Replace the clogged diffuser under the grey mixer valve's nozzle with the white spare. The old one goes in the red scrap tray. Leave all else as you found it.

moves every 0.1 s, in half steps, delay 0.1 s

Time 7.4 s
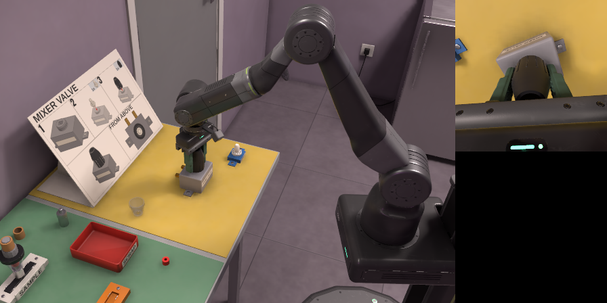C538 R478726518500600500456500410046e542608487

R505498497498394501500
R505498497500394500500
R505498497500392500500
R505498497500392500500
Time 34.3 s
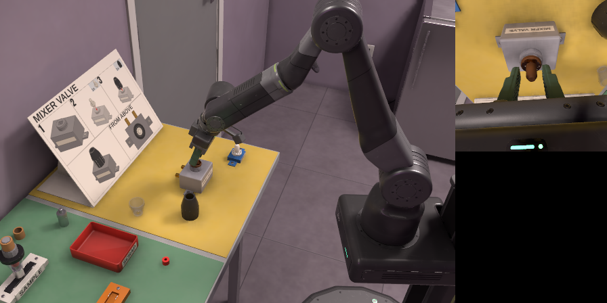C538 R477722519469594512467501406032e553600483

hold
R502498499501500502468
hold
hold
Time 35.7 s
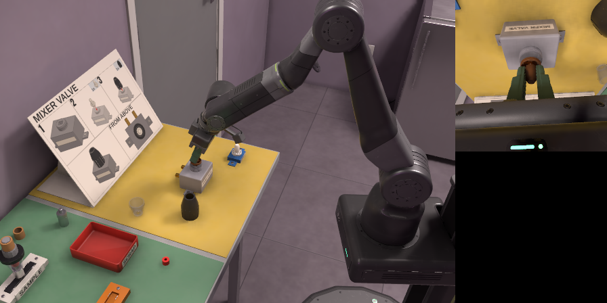C538 R477718519468594512467501406015e556598483

R489452483500496500500
R472460456498490501500
R454476429498486501500
R443488414501484502500
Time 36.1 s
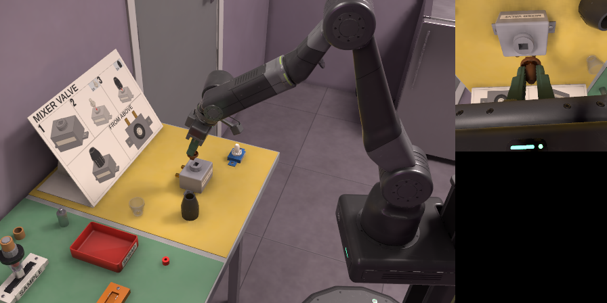C538 R473710512468594510471500404015e558597479

R442496413501484502500
R442500413499484503500
R442500413499482503500
R442498413499482503500
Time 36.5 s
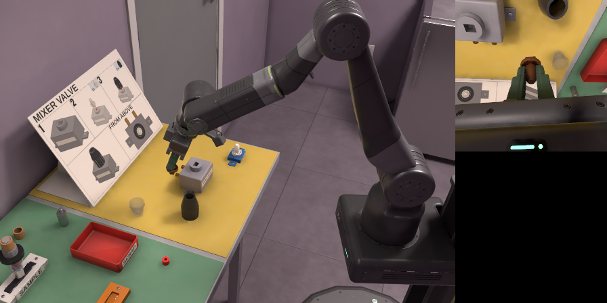C538 R459709493466594506483501401015e551600472

R443498414500482504500
R443498414500482504500
R443500414499484503500
R441500415499484503500
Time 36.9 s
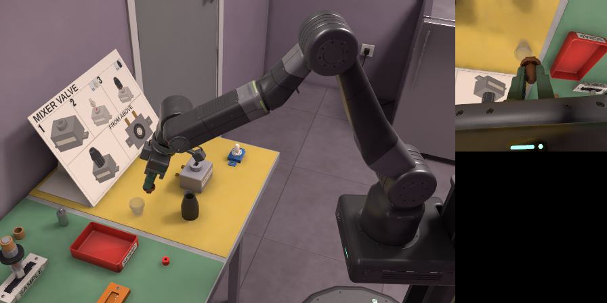C538 R446709475463593502497501400015e544605464

R440504418499484503500
R443518428499486503500
R447530441499488503500
R463532465499492503500
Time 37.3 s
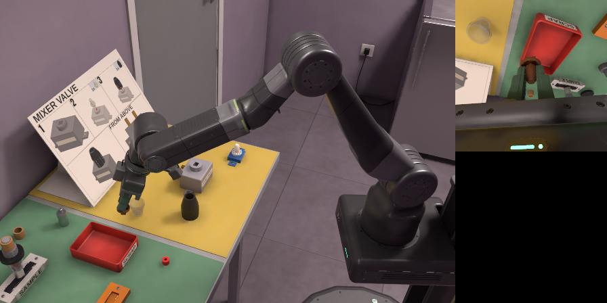C538 R433713458462593498507501400015e535614458

R480524485
R492512497
hold
hold
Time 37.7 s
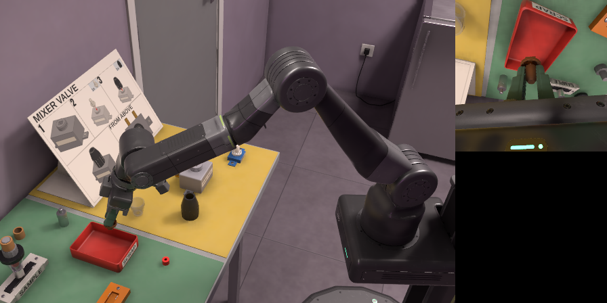C538 R428717454462592497510500400015e532617456

hold
hold
R504498503
hold
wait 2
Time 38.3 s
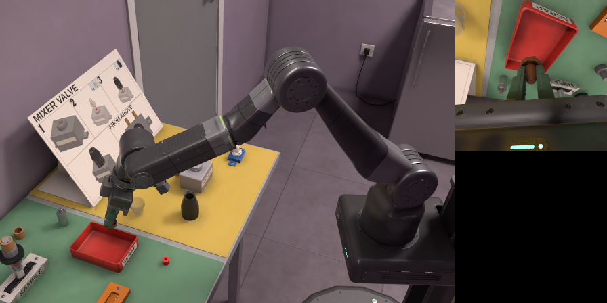C538 R428717455462592497510500400015e532617457

R496508495
R490520489500498500500
R484540486
R482554486499498503500
